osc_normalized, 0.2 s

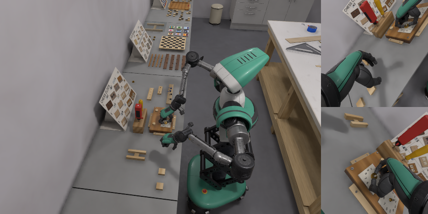R 446 -6 904, 1 0 -100, 92 38 1, 7, tips 18 31 106, 18 62 108, 7 45 63, -10 43 56, -22 42 51. L 392 266 994, 0 0 -100, -91 42 0, 44, tips 15 -17 124, 24 -77 125, 7 -77 125, -10 -40 66, -21 -39 59. Base. Camera 334 1166 2155, 9 -73 -68, -99 -13 1

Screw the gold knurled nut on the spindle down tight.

[-0.006, -0.004, 0.001, 0.006, 0.005, -0.655, 1.00, 0.000, 0.000, 0.000, 0.000, 0.000, 0.000, 0.000, 0.000, 0.000, 0.000, 0.000, 0.000, 0.000, 0.000, 0.000, 0.000, 0.000, 0.000, 0.000, 0.000, 0.000, 0.08, 0.000, 0.000, 0.000, 0.000, 0.000, 0.000, 0.000, 0.000, 0.000, 0.000, 0.000, 0.000, 0.000, 0.000, 0.000, 0.000, 0.000, 0.000]
